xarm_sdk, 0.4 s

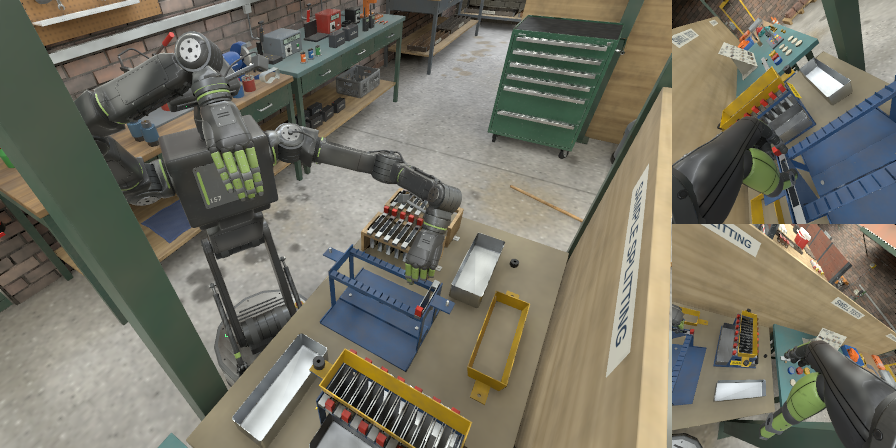R 426 10 625, 0 0 -100, 100 0 0, 96, tips 15 -12 123, 21 106 124, 4 106 125, -13 107 122, -28 104 102. L 544 359 252, 1 0 -100, -51 86 0, 15, tips 16 -26 124, 15 -67 125, 7 -44 72, -10 -41 63, -21 -39 58. Base. Camera 1046 -87 1024, -68 31 -67, 45 89 -5
right.set_servo_cartesian([426.1, 9.8, 624.9, -179.9, 0.1, 90.0])
right.set_gripper_position(850)
right.move_thumb(15.0, -12.0, 123.1)
right.move_index(21.1, 105.6, 124.2)
right.move_middle(4.0, 106.3, 125.3)
right.move_ring(-12.5, 106.7, 121.6)
right.move_little(-28.1, 104.4, 102.2)
left.set_servo_cartesian([544.4, 358.7, 252.2, 179.9, 0.4, -149.1])
left.set_gripper_position(129)
left.move_thumb(15.5, -25.9, 123.9)
left.move_index(15.1, -67.5, 125.2)
left.move_middle(6.6, -43.6, 72.1)
left.move_ring(-9.7, -41.2, 63.3)
left.move_little(-21.1, -38.8, 58.0)
base.move(0.0, 0.0, 0.0)

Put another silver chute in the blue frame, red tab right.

right.set_servo_cartesian([426.4, 9.8, 624.9, -180.0, 0.2, 90.0])
left.set_servo_cartesian([439.6, 403.2, 244.0, 180.1, -0.1, -149.6])
left.set_gripper_position(130)
left.move_thumb(15.4, -26.1, 123.9)
left.move_index(15.0, -67.0, 125.2)
left.move_middle(5.7, -43.9, 73.3)
left.move_ring(-9.7, -41.2, 65.3)
left.move_little(-20.6, -38.8, 59.3)
base.move(0.0, 0.1, 0.0)
